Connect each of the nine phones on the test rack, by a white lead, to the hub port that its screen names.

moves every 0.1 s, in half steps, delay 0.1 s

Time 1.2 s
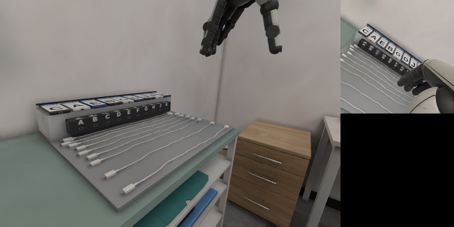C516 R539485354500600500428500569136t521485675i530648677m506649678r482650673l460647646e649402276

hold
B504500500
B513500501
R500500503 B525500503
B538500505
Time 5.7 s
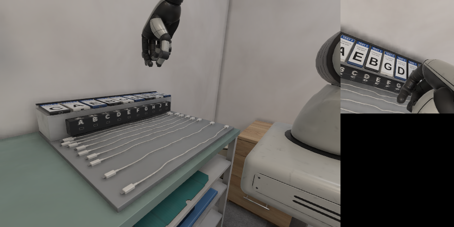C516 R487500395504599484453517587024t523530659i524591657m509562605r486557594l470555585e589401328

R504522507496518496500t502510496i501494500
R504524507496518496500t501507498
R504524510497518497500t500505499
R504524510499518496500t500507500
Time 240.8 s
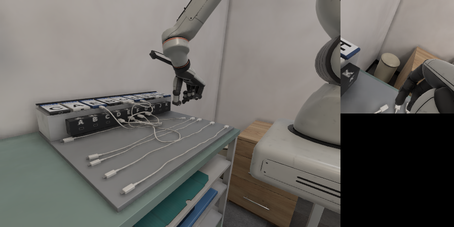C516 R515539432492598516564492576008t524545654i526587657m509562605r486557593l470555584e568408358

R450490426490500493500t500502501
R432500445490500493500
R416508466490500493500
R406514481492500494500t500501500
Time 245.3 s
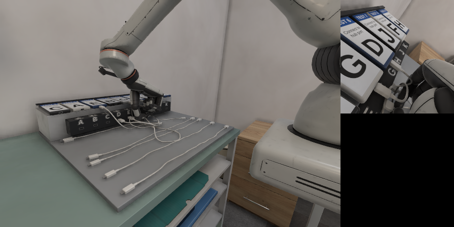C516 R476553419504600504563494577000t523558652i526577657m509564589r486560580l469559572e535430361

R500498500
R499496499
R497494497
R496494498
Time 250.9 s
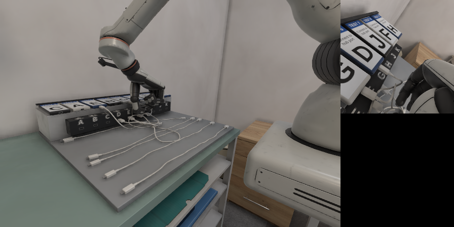C516 R479545415504600505564494576009t525545654i525588656m509562605r486557594l470555585e538422353

R546472438508510506500t495483511i496517512
R534472425508512506500t497485518i498517521
R510478417507512504500t499484518i499515517
R485484410507514504500t503486511i501509508
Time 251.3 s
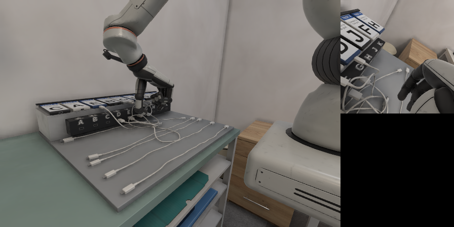C516 R485540401499599511570493571041t521524669i521612674m509562605r486557594l470555585e545415344

R468486407507514504500t501491504i500508502
R456488412505512506500t501496501
R448488418505512506500t501497500
R434490438505514506500t499497500
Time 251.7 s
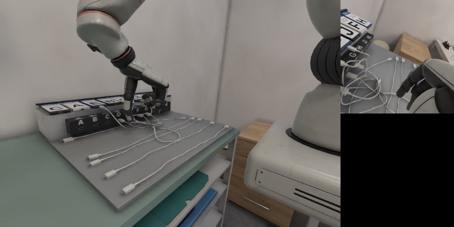C516 R477537382496598518577492563057t522513676i521621678m509562605r486557594l470555585e540417337

R418492459505514506500
R405492471505512506500
R400492478507512504500
R402496480508512506500
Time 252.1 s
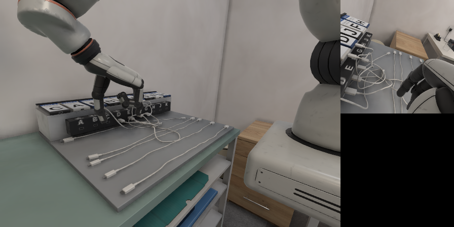C516 R459535374495597524584491554059t522511676i521622678m509562605r486557594l470555585e526429334

R406504484507510507500
R420518493507508507500
R433528505505508506500
R446530518504504504500
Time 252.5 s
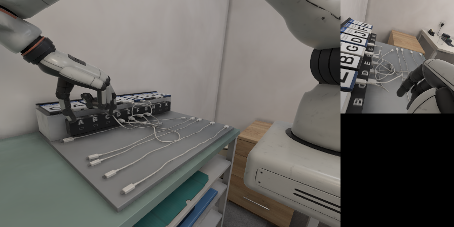C516 R440537371495595530588490546060t521511676i521622678m509562605r486557594l470555585e512448332

R455526528
R469518526
R481510518
R491502508
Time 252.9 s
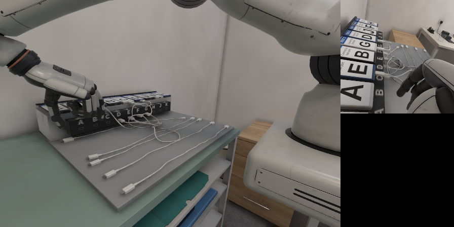C516 R431542376495595531589490545060t521511676i521622678m509562605r486557594l470555585e507460334

hold
hold
hold
hold
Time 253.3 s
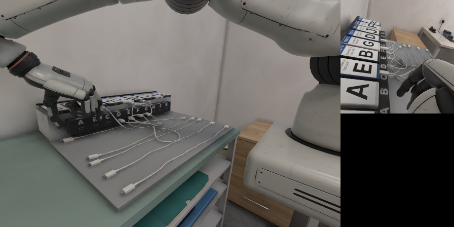C516 R430542377494595531589491545060t521511676i521622678m509562605r486557594l470555585e507460335

hold
R501496501
hold
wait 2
R501510504
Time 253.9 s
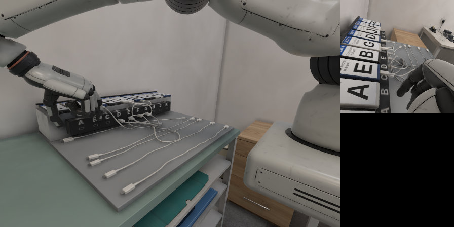C516 R430542377494595531589491545060t521511676i521622678m509562605r486557594l470555585e507460335

R501522507
R498534510
R498538510
R501536510
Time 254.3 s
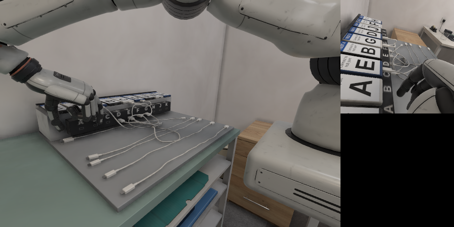C516 R429548378494595531589491545060t521511676i521622678m509562605r486557594l470555585e506465335

R504526507
R507516502
R513510496
R522506488t500500501
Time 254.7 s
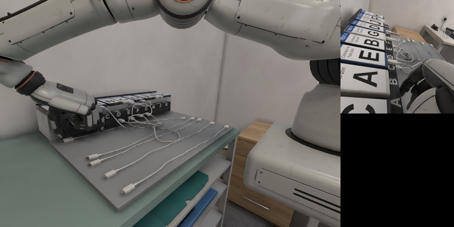C516 R430553379493595531589491545060t522511676i521622678m509562605r486557594l470555585e506465336

R529504481
R533502477t495502501
R538502476t494503500
R542502477t493504500
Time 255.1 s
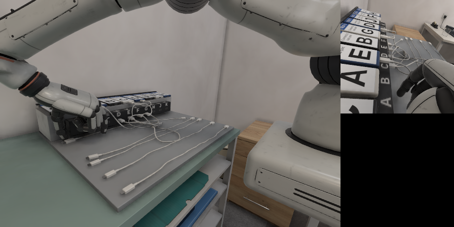C516 R435553376492595531589492545062t526508677i521622678m509562605r486557594l470555585e509456334

R546502479t492504500
R549502482t491504499
R550502483t492505499
R550502483t492505499
